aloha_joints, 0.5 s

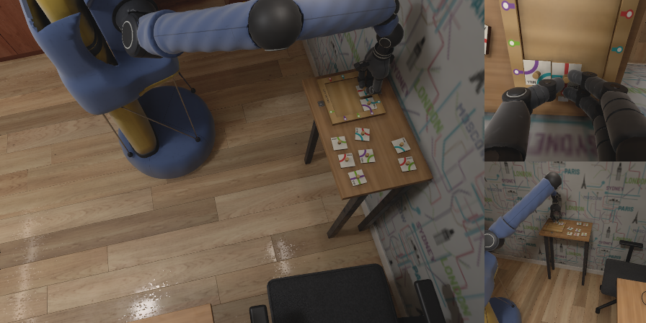R joints -33 133 11 94 -56 32 47, 728 -640 834, 0 0 -100, 26 97 0, 1, tips 0 -13 177, 15 13 179, -15 8 177. Torso joints 456. Base. Camera 5 -1180 1994, 14 38 -91, 89 -45 -5
[-0.583, 2.319, 0.185, 1.648, -0.979, 0.553, 0.812, 0.00, 0.000, -0.013, 0.177, 0.015, 0.013, 0.179, -0.015, 0.008, 0.177, 0.456, 0.000, 0.000, 0.000]

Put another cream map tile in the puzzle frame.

[-0.592, 2.315, 0.184, 1.650, -0.971, 0.545, 0.806, 0.00, 0.000, -0.008, 0.175, 0.015, 0.007, 0.177, -0.015, 0.007, 0.177, 0.456, 0.000, 0.000, 0.000]
